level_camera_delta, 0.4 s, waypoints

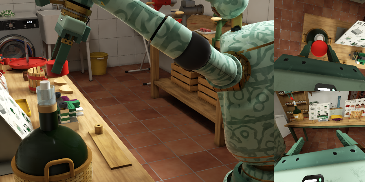R 331 465 1719, -84 7 -54, -54 -13 83, 110. L -197 218 852, -40 91 -13, -31 -1 95, 50. Base. Camera 603, -1 32 95, 100 2 0

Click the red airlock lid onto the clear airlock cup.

R499500500500500500500 L471513491500502500491 B500500500
